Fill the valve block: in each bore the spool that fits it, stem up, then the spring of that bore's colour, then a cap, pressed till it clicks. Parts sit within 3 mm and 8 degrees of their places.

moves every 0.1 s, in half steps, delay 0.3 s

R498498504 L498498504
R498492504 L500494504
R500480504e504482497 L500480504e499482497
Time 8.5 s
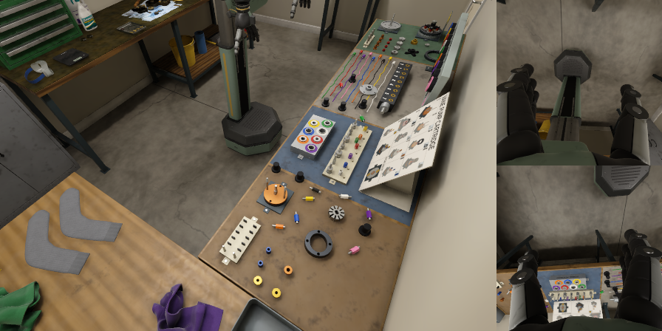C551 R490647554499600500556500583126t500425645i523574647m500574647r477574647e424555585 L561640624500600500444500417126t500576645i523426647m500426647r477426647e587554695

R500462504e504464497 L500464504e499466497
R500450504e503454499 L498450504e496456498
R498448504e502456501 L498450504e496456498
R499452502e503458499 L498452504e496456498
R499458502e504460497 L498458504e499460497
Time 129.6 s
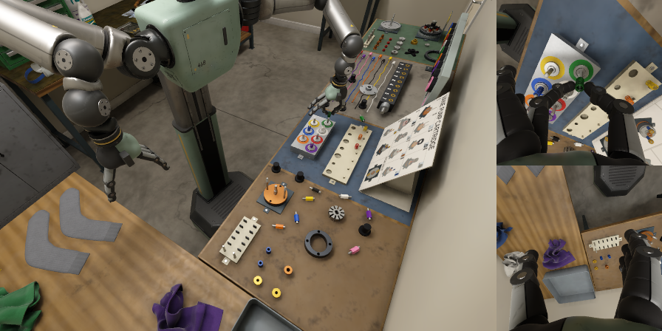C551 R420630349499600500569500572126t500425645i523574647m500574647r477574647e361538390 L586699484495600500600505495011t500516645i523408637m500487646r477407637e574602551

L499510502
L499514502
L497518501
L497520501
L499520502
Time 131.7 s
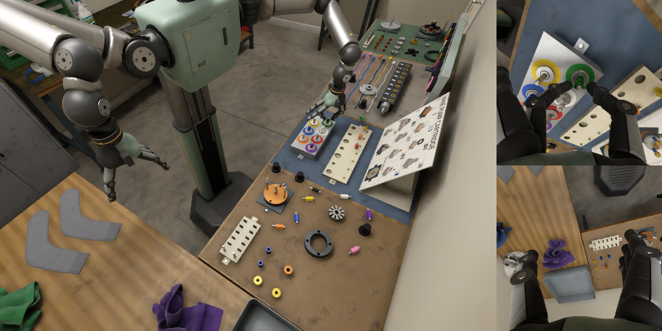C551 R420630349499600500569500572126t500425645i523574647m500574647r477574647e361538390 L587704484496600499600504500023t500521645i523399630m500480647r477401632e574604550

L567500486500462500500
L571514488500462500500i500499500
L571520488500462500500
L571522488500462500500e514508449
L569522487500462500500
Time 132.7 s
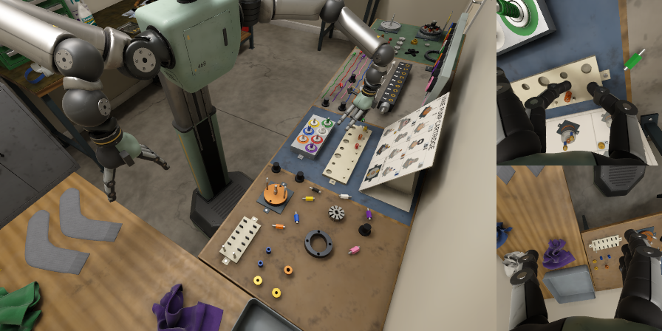C551 R420630349499600500569500572126t500425645i523574647m500574647r477574647e361539391 L622708477495600497579506561023t500521645i523397629m500480647r477401632e579608529

L516502499
hold
hold
hold
L498512499
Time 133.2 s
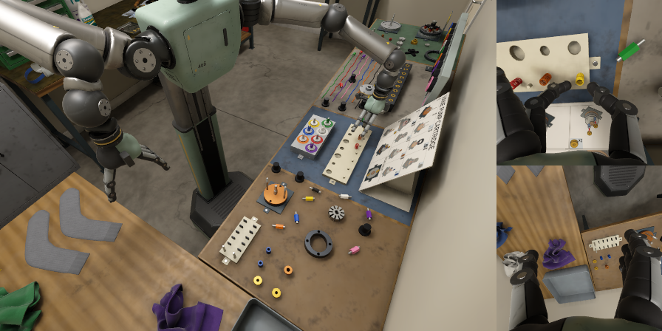C551 R420630349499600500569500572126t500425645i523574647m500574647r477574647e360539391 L631711475496600496568506573023t500521645i523397629m500480647r477401632e579610521

L498524499502500501500t500498500m500502500r500497497
L498528499t500497499i500501501m500504499r500497498
L499524502i500503502m500504499r500499499
L499516502t500497500i500500499m500502500r500497497
L498508504t500496500i500499499m500504500
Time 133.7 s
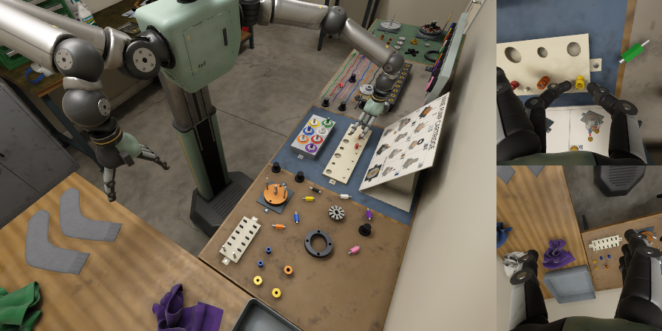C551 R421630349499600500569500572126t500425645i523574647m500574647r477574647e361539391 L631716475496600497568505573020t500520645i523398629m500482646r477400632e579613517

Lm500503501
L497500501t500496500m500504500
Lt500500501m500501500
L497498501t500498499i500503503m500503498r500502502
Li500505504r500505504
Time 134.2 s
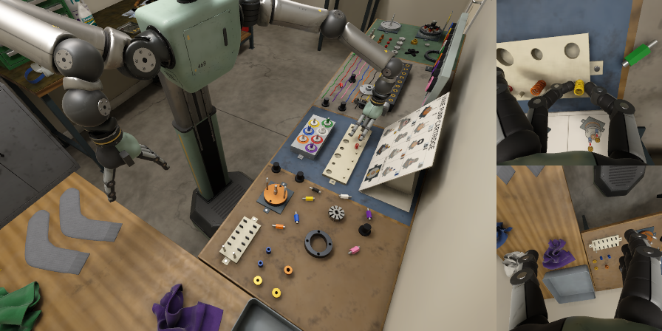C551 R420630349499600500569500572126t500425645i523574647m500574647r477574647e360539391 L631718475496600496568505573013t500516645i523397629m500486647r477398630e578614516

Lt500497499i500505504m500504499r500506505
L499492502r500506505
L496480503i500505504r500505504
L490468502
L468462506i500504503
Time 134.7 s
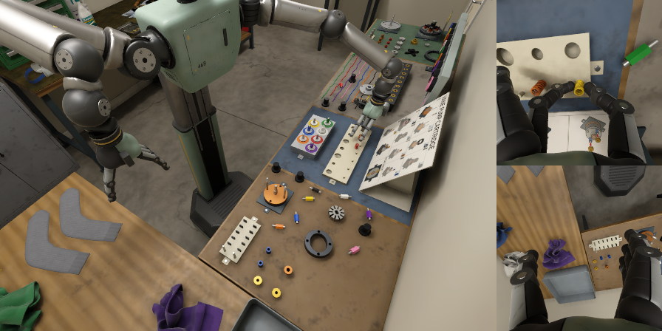C551 R420630349499600500569500572126t500425645i523574647m500574647r477574647e360539391 L631717475496600497568505573012t500516645i523402633m500486646r477404634e579614516

L444462510
L421464515
L407466517
L398468517
L399468515e485482562
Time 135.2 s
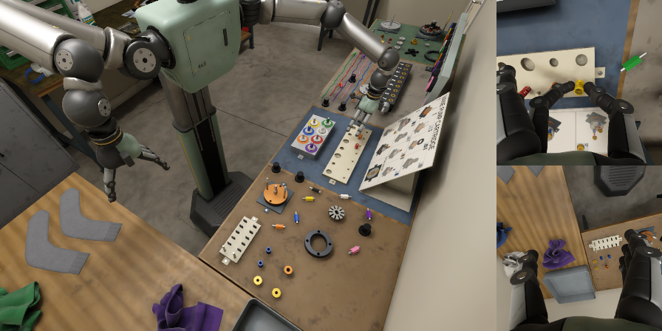C551 R420630349499600500569500572126t500425645i523574647m500574647r477574647e360539391 L617708478497600497568505573012t500516645i523407637m500486646r477406636e579609532

L396468516e487478554
L399468515
L398470517
L401470516
L410480516
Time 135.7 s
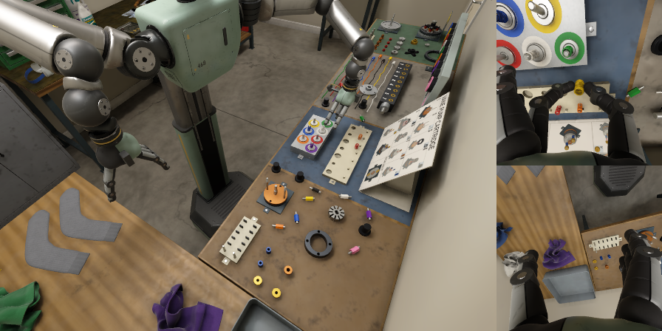C551 R420630349499600500569500572126t500425645i523574647m500574647r477574647e361539391 L593700481497600497568504573012t500516645i523407637m500486646r477406636e574604550

L424492514
L448510510
L471520504
L488516501
hold
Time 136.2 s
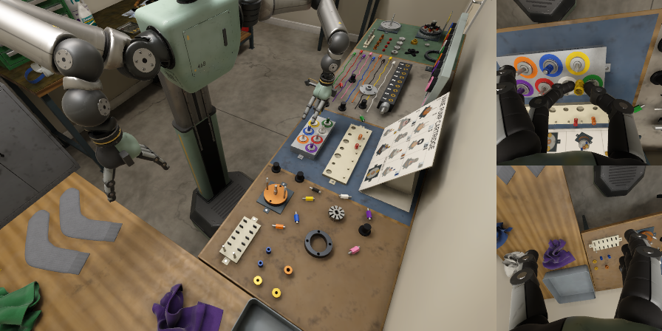C551 R420630349499600500569500572126t500425645i523574647m500574647r477574647e361539391 L572697485497600497568505573012t500516645i523407637m500486646r477406636e571603557

hold
hold
hold
hold
hold
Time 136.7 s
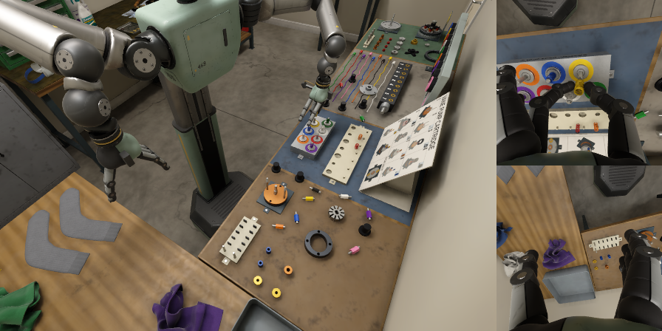C551 R420630349499600500569500572126t500425645i523574647m500574647r477574647e361539391 L570699485496600497568505573012t500516645i523407637m500486646r477406636e572604557

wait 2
L499508502497500501500
L498518504496500500500
L498516504496500500500
L499512502
L499512502
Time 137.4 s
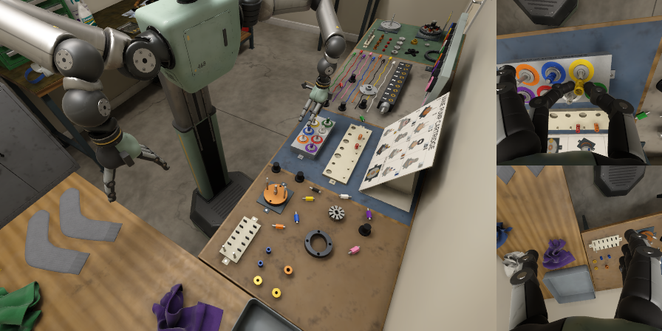C551 R420630349499600500569500572126t500425645i523574647m500574647r477574647e361539391 L570701485496600495568506573012t500516645i523407637m500486646r477406636e571605557

L499514502
L499516502
L497520501
L497520501
L499518502m500503499
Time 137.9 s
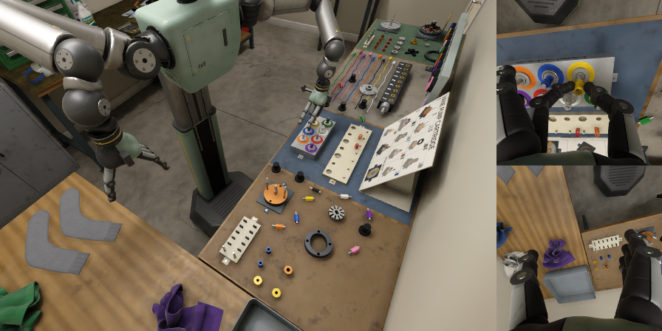C551 R420630349499600500569500572126t500425645i523574647m500574647r477574647e361539391 L571706485496600494568507573012t500516645i523407637m500486646r477406636e571606557

L499514502t500499500m500501500
L499508502t500501500m500499500
hold
Lt500501500m500499500
Lt500502500m500499500
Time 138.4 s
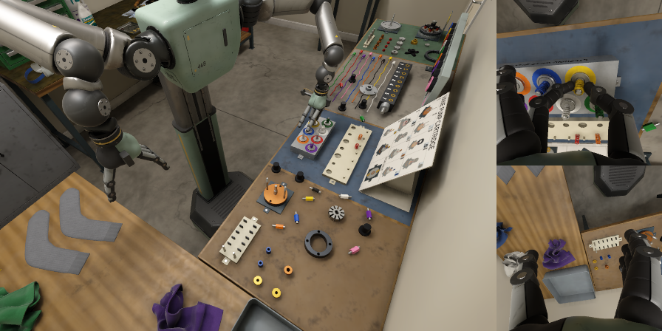C551 R420630349499600500569500572126t500425645i523574647m500574647r477574647e361539391 L570710485496600494568507573012t500516645i523407637m500486647r477406636e571608556

Lm500499500
Lm500499500r500499500
Lt500504500i500495496m500496500r500495497
L499494502i500493495r500494495
L500478500i500493494r500494495
L504460497500498500500i500495496
L520454492502496501500i500498498r500494494
L540458482502494501500i500496496r500496497
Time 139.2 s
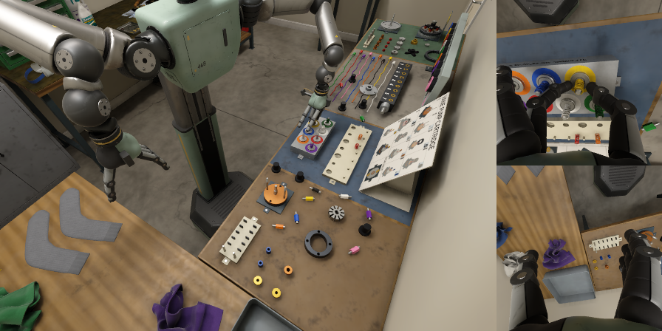C551 R420630349499600500569500572126t500425645i523574647m500574647r477574647e361539391 L571708485496600494568507573022t500521645i523400632m500481647r477403634e571607557

L567478468501494498500i500496496
L586498462501492498500r500497497e522500446
L595516457502492501500r500499499
L595524457501492498500
L591528460501492498500
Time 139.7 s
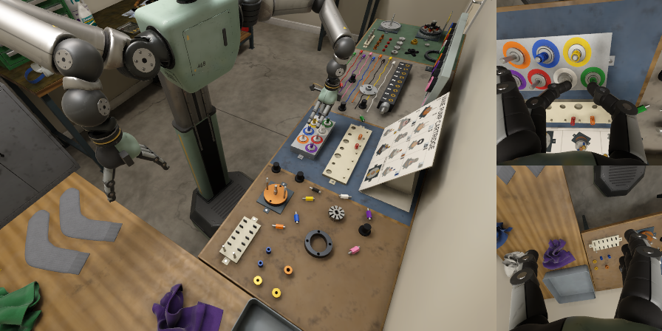C551 R420630349499600500569500572126t500425645i523574647m500574647r477574647e361539391 L587701477496600495563507577023t500521645i523401632m500481647r477398629e574605550

L591526460501490498500
L586524462501490498500
L580524464501492498500
L565518472501494498500
L547512481
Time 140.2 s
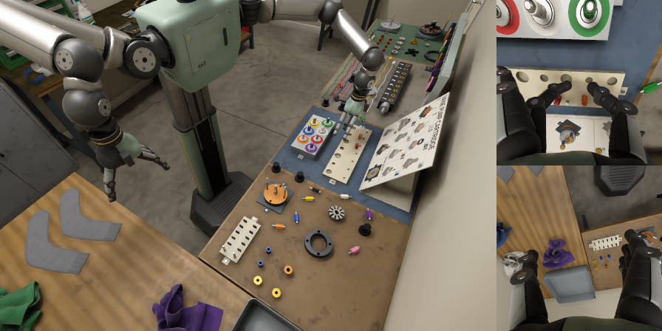C551 R420630349499600500569500572126t500425645i523574647m500574647r477574647e360539391 L612708466496600495557506582023t500521645i523401632m500481647r477398629e579610530

L524504492499498497500
L507500499
hold
hold
L499510502501500498500
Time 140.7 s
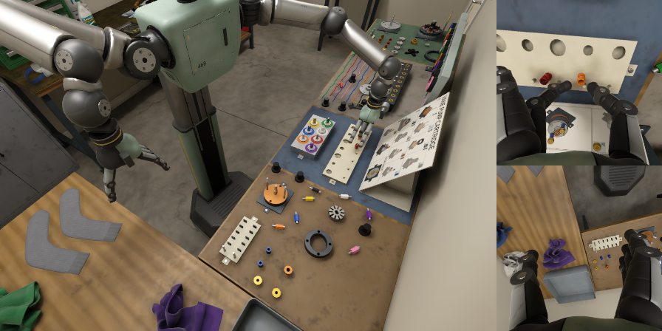C551 R420630349499600500569500572126t500425645i523574647m500574647r477574647e360539391 L621711462497600496555506583023t500521645i523401632m500481647r477398629e579612518

L499524502t500498500i500497497m500502500
L498528504t500497499i500498498m500505498r500501501
L498526504t500498500i500497497m500502500r500500499
L499516502t500496500m500504500
L498508504t500496500m500503501r500499499
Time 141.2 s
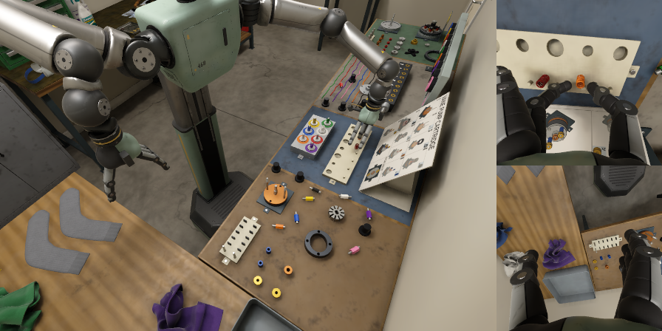C551 R420630349499600500569500572126t500425645i523574647m500574647r477574647e360539391 L621716462497600496555505583019t500520645i523402633m500483646r477398630e578614516

Lt500495500m500504500
L497500501t500495500m500504500
Lt500499500m500503499r500501501
Lt500499499i500498498m500505498r500504504
L499498502500498500500t500497499i500499499m500506498r500506505
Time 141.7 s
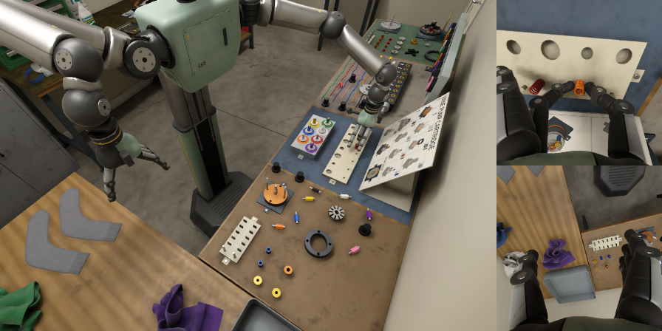C551 R420630349499600500569500572126t500425645i523574647m500574647r477574647e360539391 L621718462497600496555505583012t500516645i523402633m500486647r477397629e578615515

L499496502i500500499r500506505
L497492501i500499499r500504503
L496480503i500499499r500504503
L488466501e505478512
L464460500
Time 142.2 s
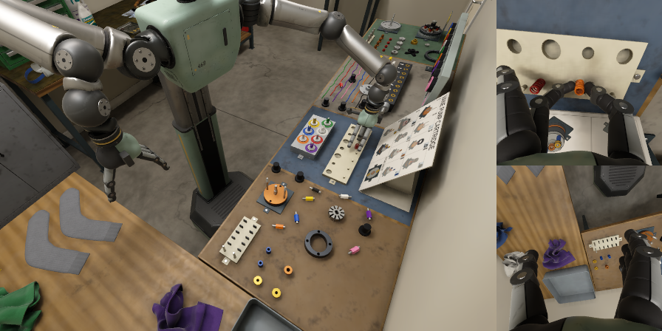C551 R420630349499600500569500572126t500425645i523574647m500574647r477574647e360539391 L621718462497600496554505584011t500516645i523405636m500487647r477403634e578615516

L436462499
L410466498
L396466498
L393468496
L389470494
